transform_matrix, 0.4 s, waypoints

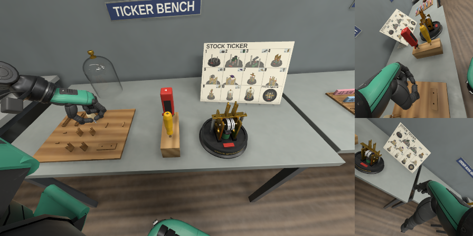R 417 -360 1098, 0 -1 -100, 94 35 0, 96, tips 15 -12 123, 21 106 124, 4 106 125, -13 107 122, -28 104 102. L 303 435 969, 0 1 -100, -83 55 1, 0, tips 18 -36 106, 19 -55 108, 7 -45 64, -10 -43 57, -22 -42 52. Base. Head 24 38. Camera 139 35 1284, 63 32 -71, 40 -92 -6
right matrix: -0.347 0.938 0.000 0.417 0.938 0.347 -0.006 -0.360 -0.006 -0.002 -1.000 1.098; gripper: 0.096; thumb: 0.015 -0.012 0.123; index: 0.021 0.106 0.124; middle: 0.004 0.106 0.125; ring: -0.013 0.107 0.122; little: -0.028 0.104 0.102
left matrix: -0.552 -0.834 -0.003 0.303 -0.834 0.552 0.006 0.435 -0.004 0.006 -1.000 0.969; gripper: 0.000; thumb: 0.018 -0.036 0.106; index: 0.019 -0.055 0.108; middle: 0.007 -0.045 0.064; ring: -0.010 -0.043 0.057; little: -0.022 -0.042 0.052
base: 0.000 0.000 0.000
head: 0.413 0.668

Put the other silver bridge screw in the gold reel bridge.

left matrix: -0.505 -0.863 -0.003 0.347 -0.863 0.505 0.002 0.350 0.000 0.003 -1.000 1.006; thumb: 0.019 -0.040 0.104; index: 0.019 -0.050 0.106; middle: 0.007 -0.044 0.063; ring: -0.011 -0.043 0.057; little: -0.021 -0.041 0.052
